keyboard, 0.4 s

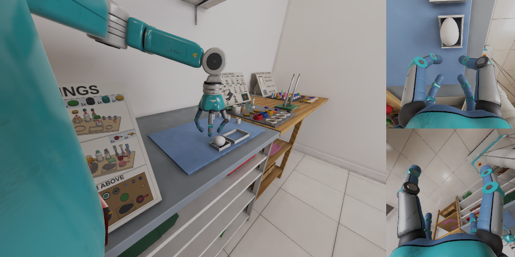R 506 -55 -173, 0 100 0, -64 0 77, 126, tips 0 -73 123, 72 0 123, 0 72 123, -72 0 123. L 62 196 416, 2 100 0, 99 -2 -14, 45, tips 0 29 123, 29 0 123, 0 -29 123, -29 0 123. Base. Head 50 25. Camera 293, 0 42 91, 100 0 0

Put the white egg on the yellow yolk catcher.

R> d2 f1 w2 L> d2 f1 w1 B 51 0 -0.3
